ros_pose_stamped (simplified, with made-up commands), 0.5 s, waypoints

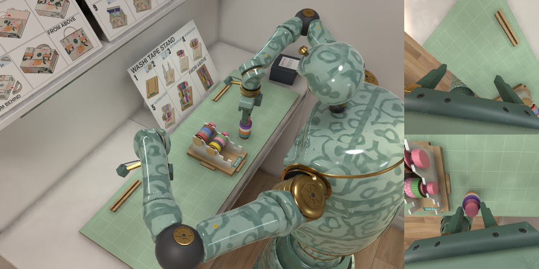R 405 -151 115, 0 0 -100, 23 -97 0, 38. L 448 320 177, -1 0 -100, 57 -82 -1, 110. Base. Camera 36 753 1048, 36 -58 -73, -85 -53 0
right_pose: {position: {x: 0.4049, y: -0.1514, z: 0.1150}, orientation: {x: -0.993, y: -0.117, z: 0.000, w: 0.000}}
right_gripper: {position: 0.0381}
left_pose: {position: {x: 0.4476, y: 0.3202, z: 0.1770}, orientation: {x: -0.955, y: -0.297, z: 0.002, w: 0.003}}
left_gripper: {position: 0.1100}
base: {forward: 0.0000, left: 0.0000, turn_left: 0.000}

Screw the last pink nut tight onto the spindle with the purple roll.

right_pose: {position: {x: 0.4044, y: -0.1512, z: 0.1120}, orientation: {x: -0.993, y: -0.116, z: 0.000, w: 0.000}}
right_gripper: {position: 0.0001}
left_pose: {position: {x: 0.4475, y: 0.3205, z: 0.1769}, orientation: {x: -0.956, y: -0.292, z: 0.002, w: 0.004}}
base: {forward: 0.0002, left: 0.0006, turn_left: 0.000}
